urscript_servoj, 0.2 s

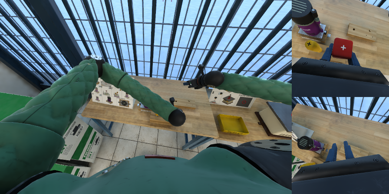R joints 23 85 -41 138 -139 51 51, 598 -382 307, 65 18 -74, 26 -97 0, 23. L joints 81 -2 -116 123 -150 93 118, 464 -240 194, 64 -18 -75, -27 -96 0, 42. Torso joints 855. Base. Head -8 52. Camera 136 -19 807, 60 -8 -79, -14 -99 0
servoj([0.4030, 1.4818, -0.7164, 2.4128, -2.4180, 0.8820, 0.8834]) # right
rq_move(202) # right
servoj([1.4082, -0.0299, -2.0213, 2.1404, -2.6241, 1.6313, 2.0583]) # left
rq_move(157) # left
set_torso([0.855])
set_base([0.000, 0.000, 0.0000])
set_head([-0.1407, 0.9082])

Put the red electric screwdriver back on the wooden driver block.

servoj([0.4018, 1.4815, -0.7172, 2.4129, -2.4203, 0.8813, 0.8845]) # right
servoj([1.3964, -0.0320, -2.0366, 2.1308, -2.6426, 1.6253, 2.0630]) # left
rq_move(180) # left
set_base([0.000, 0.000, -0.0001])
